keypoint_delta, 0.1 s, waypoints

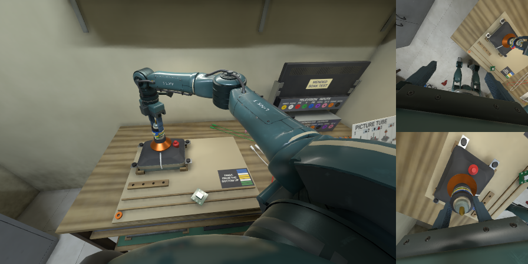R -187 352 487, 0 100 1, 75 0 -66, 47. L -416 17 199, 0 100 0, 82 0 57, 110. Base. Head -34 39. Camera 582, 0 62 78, 100 0 0

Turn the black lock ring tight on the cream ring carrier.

R499516502508499495492499505 L499501501500500500500500500 B500500500 E504500
